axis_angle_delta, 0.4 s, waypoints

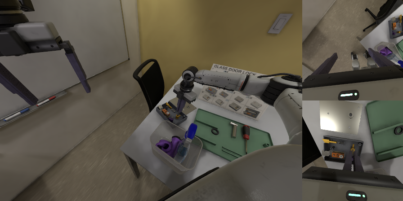R 484 -378 98, 1 1 -100, -98 -19 -1, 7. L 465 121 407, 0 0 -100, 0 -100 0, 128. Base. Head -23 43. Camera 146 -32 595, 67 -29 -68, -39 -92 0

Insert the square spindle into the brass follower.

right position: -0.1 0.2 -0.1; rotation: -0.79 0.30 -0.53 0.9; gripper: 0.0
left position: 0.0 0.0 0.0
base: 0.0 0.0 0.0
